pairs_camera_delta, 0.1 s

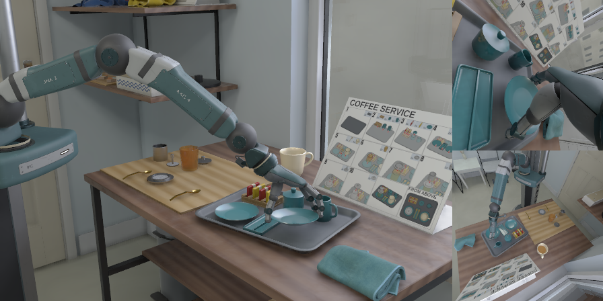R 167 163 1288, 11 99 3, 98 -11 16, 96, tips 15 -17 120, 22 111 122, 5 111 123. Base. Camera 586, -2 -96 -29

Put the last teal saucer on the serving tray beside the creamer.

position x=+7 y=+10 z=-3 rotation rx=-0.3 ry=+0.5 rz=-0.5 thumb thumb_x=-1 thumb_y=+4 thumb_z=+2 index index_x=-1 index_y=-7 index_z=+2 middle middle_x=+0 middle_y=-4 middle_z=+1 | base forward=+0 left=+0 turn_left=+0.0
